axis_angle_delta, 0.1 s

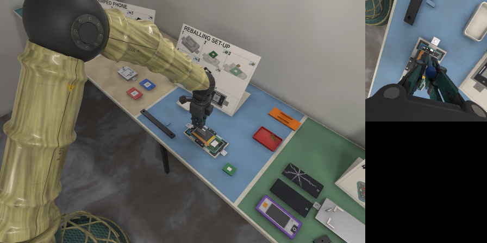R 736 -367 91, 0 1 -100, 99 -12 0, 8. Base. Camera 218 -550 856, 52 26 -81, 44 -90 -1

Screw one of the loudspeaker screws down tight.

position: -0.4 0.1 -0.1; rotation: -0.03 0.07 -1.00 9.5; gripper: 0.7
base: 0.0 0.0 0.0
